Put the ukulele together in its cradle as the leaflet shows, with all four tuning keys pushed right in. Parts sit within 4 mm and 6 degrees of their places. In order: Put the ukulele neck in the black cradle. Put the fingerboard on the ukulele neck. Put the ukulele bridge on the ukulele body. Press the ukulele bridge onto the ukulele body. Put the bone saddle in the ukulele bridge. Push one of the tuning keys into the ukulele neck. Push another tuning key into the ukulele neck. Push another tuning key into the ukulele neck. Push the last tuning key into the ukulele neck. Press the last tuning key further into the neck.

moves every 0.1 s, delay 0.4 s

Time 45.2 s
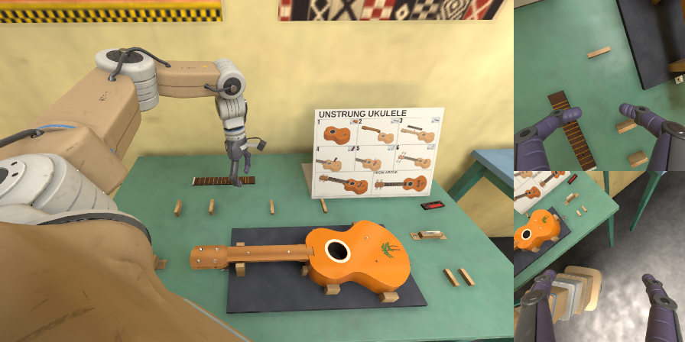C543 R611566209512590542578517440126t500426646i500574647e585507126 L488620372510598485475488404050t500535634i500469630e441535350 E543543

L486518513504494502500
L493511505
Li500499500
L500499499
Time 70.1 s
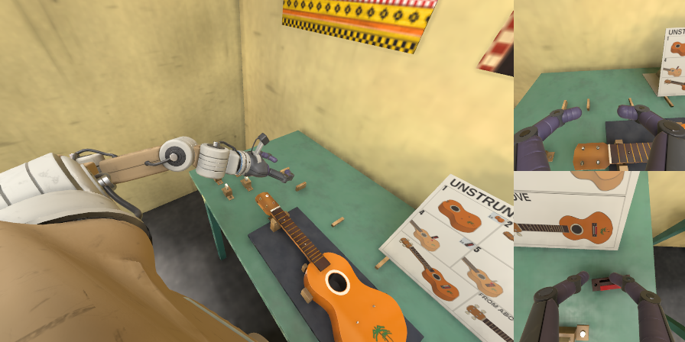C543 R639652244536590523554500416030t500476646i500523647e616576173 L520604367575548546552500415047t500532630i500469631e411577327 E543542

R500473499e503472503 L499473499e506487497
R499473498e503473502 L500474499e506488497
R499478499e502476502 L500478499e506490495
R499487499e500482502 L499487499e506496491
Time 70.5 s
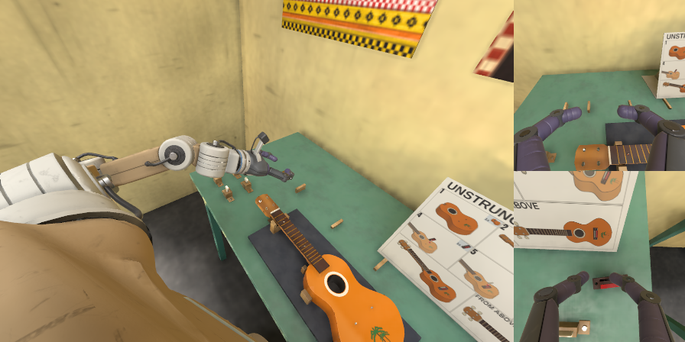C543 R639652244536590523554500416030t500476646i500523647e617576174 L520604367575547546552500415047t500532630i500469631e411581326 E543543

Re500491502 Le505502493
hold
R500499499
hold
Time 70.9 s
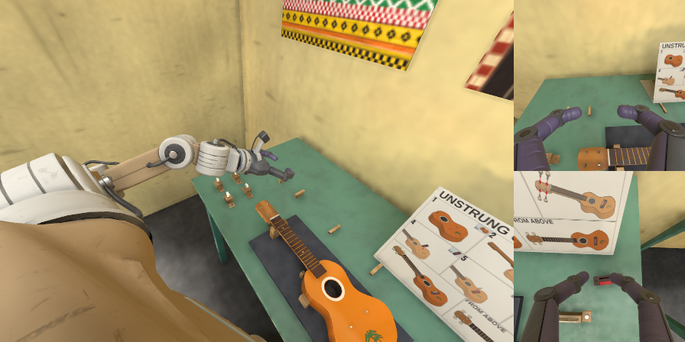C543 R639651244536590523554500416030t500476646i500523647e618574174 L520603368575547546552500415047t500532630i500469631e413584325 E543542

hold
E493501
E473504
E443509
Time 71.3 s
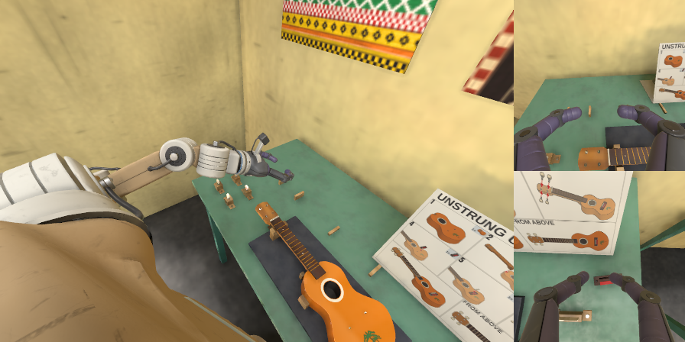C543 R639652244536591523554500416030t500476646i500523647e618573174 L520604368575548546552500415047t500532630i500469631e414586323 E543542

E409515
E380520
E359523
E348525
E347525
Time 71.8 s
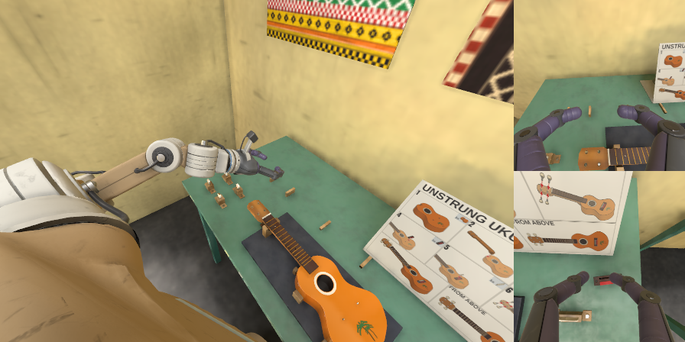C544 R638652256533591526561500421030t500476646i500523647e623573185 L508604369570548553560500420047t500532630i500469631e406586315 E538543

E361523
E385519
E417513
E451508
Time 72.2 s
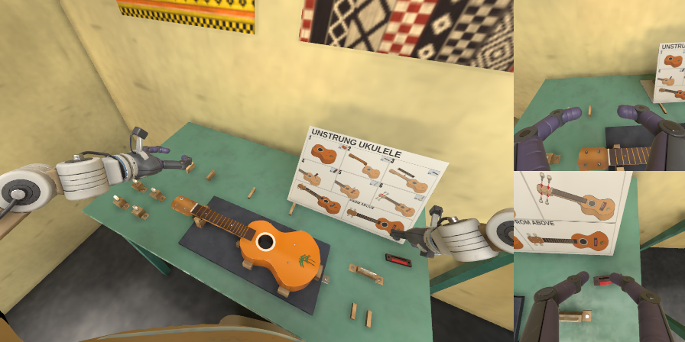C549 R604650324515591540593500464030t500476646i500523647e628571256 L434602353533548582593500462047t500532630i500469631e375584254 E507548

hold
hold
hold
hold
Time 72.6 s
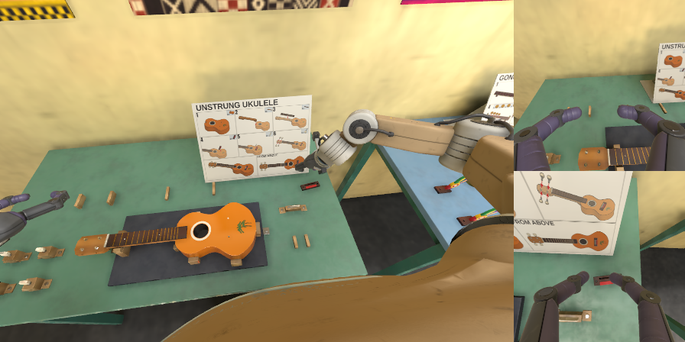C554 R542648365493591542599500516030t500476646i500523647e597569318 L381600304487548587599500515047t500532630i500469631e380582189 E476553

hold
hold
Rt500499500i500501500
Rt500490503i500510503
Rt500475504i500528504
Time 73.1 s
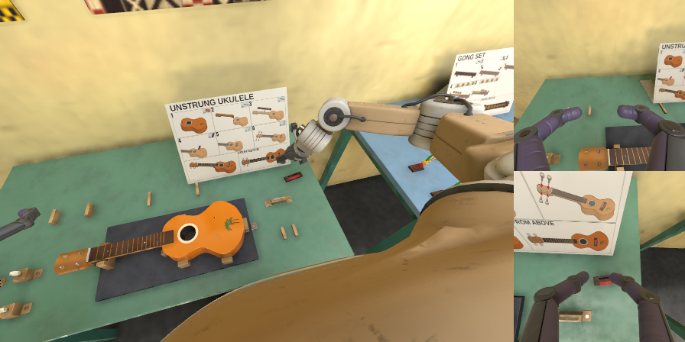C554 R531648368490591541597500524030t500476646i500523647e590569325 L375600294480548586597500522047t500532630i500469631e384582179 E472554

Rt500461502i500541502
Rt500461498i500540498
Rt500475496i500528495
Rt500486496
Rt500493498i500506498
Rt500495499
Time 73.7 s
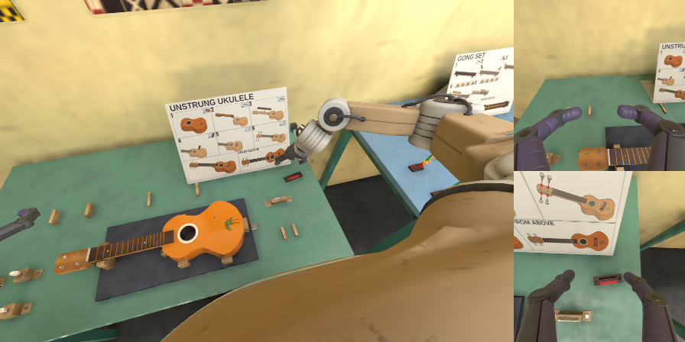C554 R531648368490591541597500524090t500446650i500553651e590569325 L375600294480548586597500522047t500532630i500469631e384582179 E472554

hold
R501498499501501501500t500509500i500491500
R502496498506506505500t500514500i500488500
R503496497510511509500i500488500
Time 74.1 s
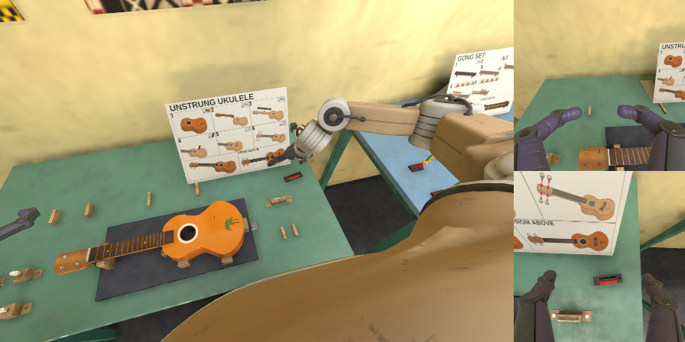C554 R531648368490591541597500524126t500425646i500573646e590569325 L375600294480548586597500522047t500532630i500469631e384582179 E472554

R503500496512515510500t500509500i500489500
R504505497512519510500t500507500i500489500
R504509497511525510500t500506500i500489500
R504511497510529509500t500505500i500489500
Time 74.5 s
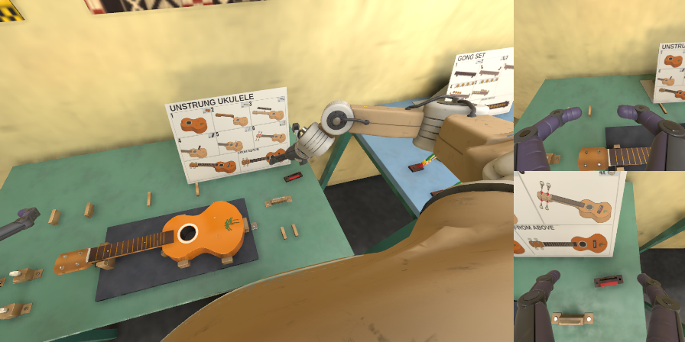C554 R531647367488588546598504518113t500435646i500564647e592569324 L376600294480548586597500522047t500532630i500469631e384582179 E472554

R503512497506532507500t500506500i500489497
R502512497502534506500t500507500i500489493
R501510498498534503500t500508500i500488488
R502510499494534501500t500508498i500488486
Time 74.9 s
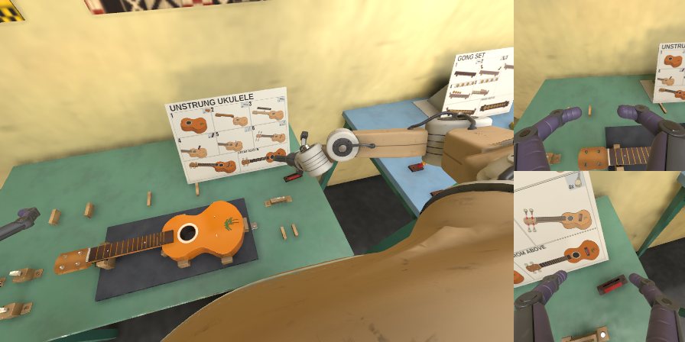C554 R533650367494578562598516490092t500444646i500552647e595574319 L375600294480548586597500522047t500532630i500469631e384582180 E472554

R503511499489533500500t500508495i500489490
R504512499487531500500t500508492i500490495
R503513499486527499500t500509490i500497499
R503512500487523499500t500512488i500496499
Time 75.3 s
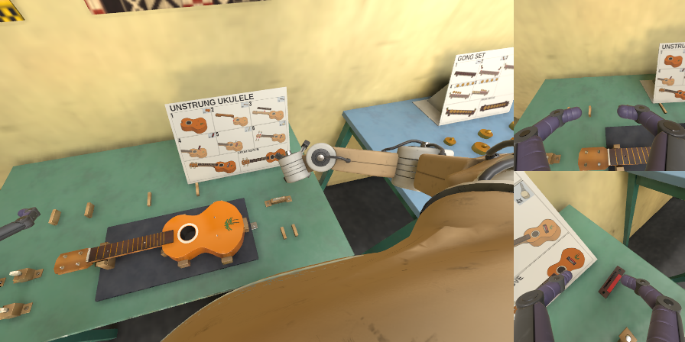C554 R534655367518578560581523446068t500452646i500537638e586588313 L375600294480548586597500522047t500532630i500469631e384582180 E472554

R502511499489516499500t500510491
R502510499492511499500t500508495i500498500e478493507
R501505499496505500500t500504499
Rt500497504i500493498
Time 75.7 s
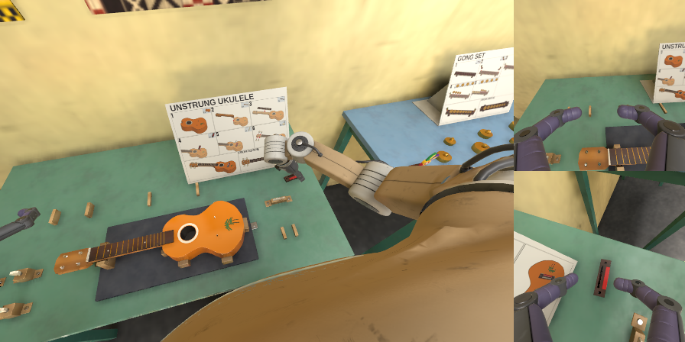C554 R536661367539586532551509414047t500463637i500527631e566597307 L376600294480548586597500522047t500532630i500469631e384582180 E472554

Rt500497501i500499500
Rt500502499i500501500
R501499500
R502502500
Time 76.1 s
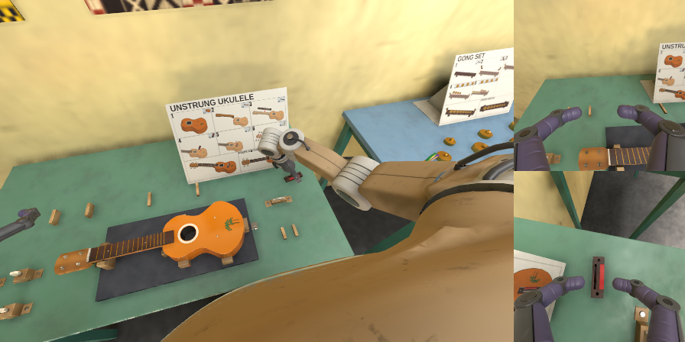C554 R537665366543588518539499408035t500472631i500524631e557596309 L376600294480548586597500522047t500532630i500469631e385582179 E472554

R503504501
R503504501t500501500
R502504500
R502504499501501500500
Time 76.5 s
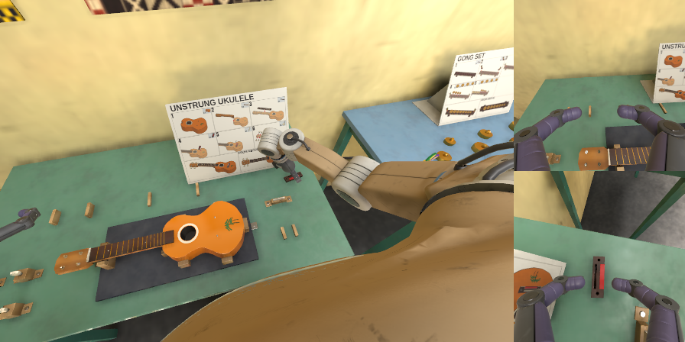C554 R537665366543588518539500408034t500473630i500524630e557596309 L376600294480548586597500522047t500532630i500469631e384582179 E472554

R502505500
R502505500
R502504500
R502504500
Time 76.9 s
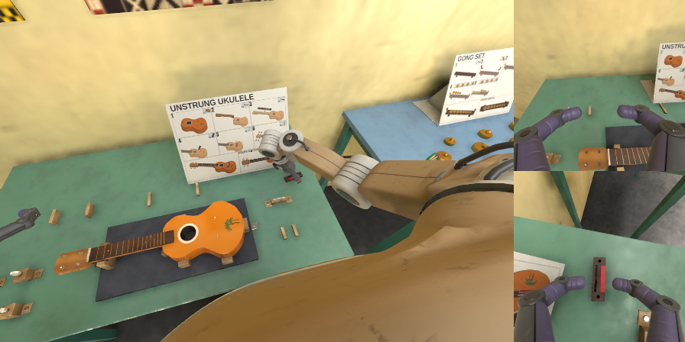C554 R537667367543588518539500408034t500474630i500525630e557595310 L376600294480548586597500522047t500532630i500469631e384582179 E472554

R502504500
R502504500
R502504500
R502505500
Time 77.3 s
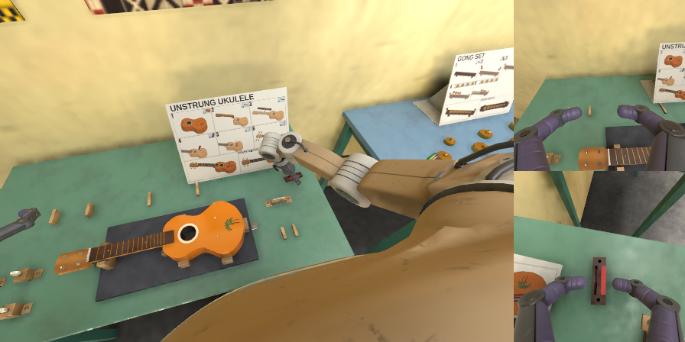C554 R538670367543588518538500408034t500474630i500525630e556595311 L376600294480548586597500522047t500532630i500469631e385582179 E472554

R502505500
R502504500
R502503499
R501503499
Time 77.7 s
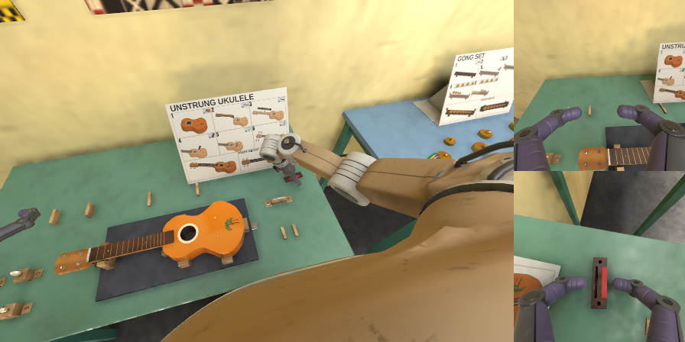C554 R538672367544588518538500408034t500474630i500525630e555594311 L376600294480548586597500522047t500532630i500469631e385582179 E472554

R501503499
R501502499
R501499499
hold
